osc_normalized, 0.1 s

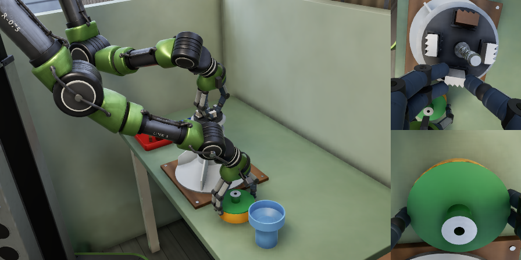R 570 -37 44, 0 0 -100, -85 -53 0, 100, tips 0 -57 145, 12 60 146, -12 60 146. L 508 132 251, -3 16 -99, 81 59 7, 15, tips 0 17 145, 12 -16 146, -12 -15 146. Base. Camera 580 -921 759, -11 87 -47, 99 8 -8

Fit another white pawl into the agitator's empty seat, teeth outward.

[0.000, 0.000, 0.000, 0.000, 0.000, 0.000, -0.34, 0.000, 0.000, 0.000, 0.000, 0.000, 0.000, 0.000, 0.000, 0.000, -0.003, 0.009, -0.010, -0.067, -0.004, 0.000, 0.99, 0.000, 0.000, 0.000, 0.000, 0.000, 0.000, 0.000, 0.000, 0.000, 0.000, 0.000, 0.000]
